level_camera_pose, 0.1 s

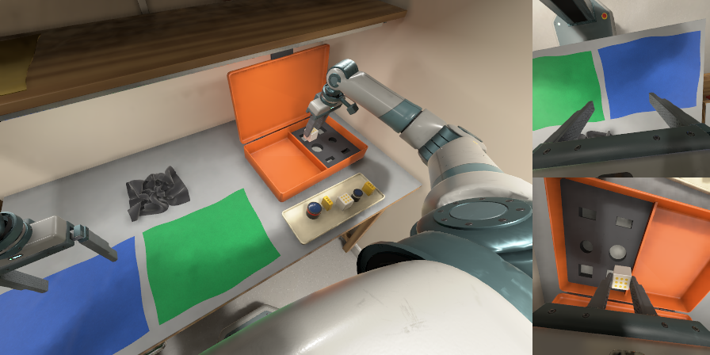R 179 575 678, -16 97 20, -80 -1 -60, 39. L -418 514 138, 0 100 0, -88 0 -47, 128. Base. Head -28 52. Camera 1473, 0 79 61, 100 0 0
R545644419484597520420499440039 L396628285500600500412500453128 B500500500 E500500

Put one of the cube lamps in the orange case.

R544646428486597521416500445034
